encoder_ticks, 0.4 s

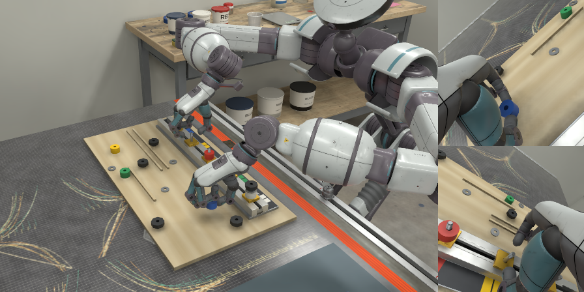R joints 128 47 -83 127 55 -92 83, 693 -102 67, 5 -1 -100, 99 -9 5, 27, tips 24 25 133, 25 89 135, 9 54 92. L joints 123 57 -82 110 65 -65 41, 801 209 38, 3 -1 -100, -96 27 -3, 11, tips 24 -35 133, 26 -78 135, 9 -55 79. Torso joints 269. Base. Camera 1296 1041 806, -45 -73 -52, -85 52 1
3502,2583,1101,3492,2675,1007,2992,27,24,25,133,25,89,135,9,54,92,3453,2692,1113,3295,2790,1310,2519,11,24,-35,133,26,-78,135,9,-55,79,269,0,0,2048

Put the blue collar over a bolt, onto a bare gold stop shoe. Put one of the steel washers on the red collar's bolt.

3564,2643,1149,3489,2780,1017,2894,24,24,27,133,24,89,135,9,54,92,3500,2611,1111,3331,2781,1233,2623,0,25,-38,132,27,-73,134,9,-55,79,269,0,0,2048
